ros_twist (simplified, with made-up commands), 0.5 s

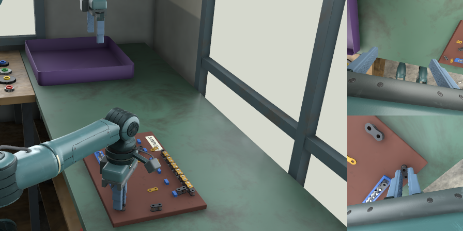R 411 -392 37, -1 1 -100, -61 -79 0, 13. L 508 202 266, 0 0 -100, 0 -100 0, 110. Base. Camera 127 -1281 727, 38 82 -44, 92 -39 7

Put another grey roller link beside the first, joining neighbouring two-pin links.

right_twist: {linear: {x: 0.008, y: 0.041, z: 0.051}, angular: {x: -0.01, y: 0.01, z: -0.44}}
right_gripper: {position: 0.000}
left_twist: {linear: {x: 0.000, y: 0.000, z: 0.000}, angular: {x: 0.00, y: 0.00, z: 0.00}}
left_gripper: {position: 0.110}
cmd_vel: {linear: {x: 0.000, y: 0.000}, angular: {z: 0.000}}
